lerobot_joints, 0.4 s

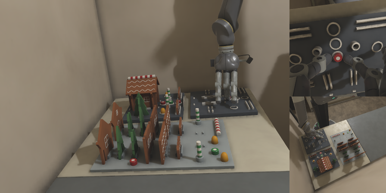R joints 45 43 0 116 2 28 -134, 401 -311 42, 2 8 -100, 28 96 8, 27, tips 0 -26 175, 30 106 171, 0 24 178, -30 106 171. Torso joints 884. Base. Camera 650 856 446, 9 -95 -30, -99 -5 -13
{"j1.pos": 45.0, "j2.pos": 42.5, "j3.pos": 0.3, "j4.pos": 115.7, "j5.pos": 2.3, "j6.pos": 28.4, "j7.pos": -134.5, "grip.pos": 18, "thumb_x.pos": 0.0, "thumb_y.pos": -26.5, "thumb_z.pos": 175.3, "index_x.pos": 30.3, "index_y.pos": 105.8, "index_z.pos": 171.0, "middle_x.pos": 0.0, "middle_y.pos": 24.1, "middle_z.pos": 178.3, "ring_x.pos": -30.3, "ring_y.pos": 105.8, "ring_z.pos": 171.0, "t1.pos": 883.5, "forward.pos": 0.0, "left.pos": 0.0, "turn_left.pos": 0.0}

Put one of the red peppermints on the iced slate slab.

{"j1.pos": 44.2, "j2.pos": 40.0, "j3.pos": 0.1, "j4.pos": 116.8, "j5.pos": 1.6, "j6.pos": 30.0, "j7.pos": -133.9, "grip.pos": 19, "thumb_x.pos": 0.0, "thumb_y.pos": -27.3, "thumb_z.pos": 176.8, "index_x.pos": 30.3, "index_y.pos": 112.8, "index_z.pos": 166.0, "middle_x.pos": 0.0, "middle_y.pos": 24.3, "middle_z.pos": 178.2, "ring_x.pos": -30.3, "ring_y.pos": 112.8, "ring_z.pos": 166.0, "t1.pos": 883.5, "forward.pos": -0.1, "left.pos": 0.0, "turn_left.pos": 0.0}
